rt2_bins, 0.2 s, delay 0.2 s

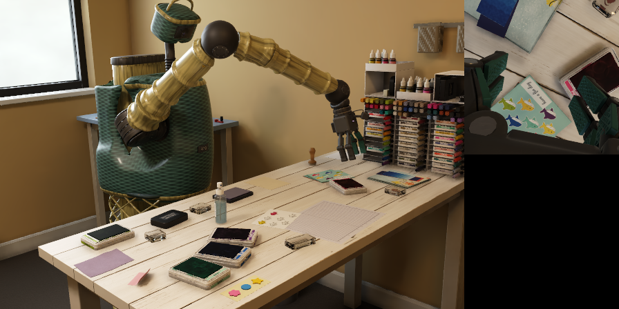R 760 173 92, 29 3 -96, 5 -100 -2, 93. Base. Camera 1506 -1471 542, -60 76 -24, 79 61 -3

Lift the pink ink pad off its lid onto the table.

0 133 112 124 129 140 101 44 128 128 128
